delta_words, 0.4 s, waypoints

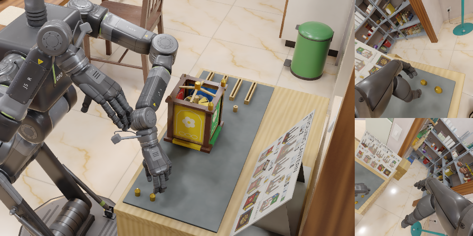R -143 754 910, 0 100 0, 94 0 -35, 96, tips 15 -12 123, 21 106 124, 4 106 125, -13 107 122, -28 104 102. L -38 1204 1102, 0 100 1, -50 -1 86, 40, tips 15 -20 124, 24 -74 126, 7 -74 125, -10 -41 65, -21 -39 59. Base. Camera 2119, 2 64 77, 100 -3 0

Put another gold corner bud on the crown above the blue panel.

R away 1 L left 5 down 13 near 7 cw 1 open 1t500500500i500500500r500500499l499500499 B500500500
